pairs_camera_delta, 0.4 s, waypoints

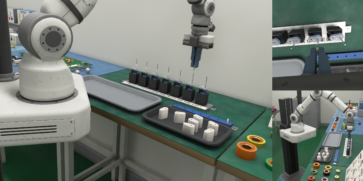R 238 -107 1084, -7 94 33, 77 26 -58, 4. Base. Camera 1212, 7 -94 -33

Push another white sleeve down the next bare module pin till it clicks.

position x=-1 y=+11 z=+3 grip=-4 | base forward=+0 left=+0 turn_left=+0.0
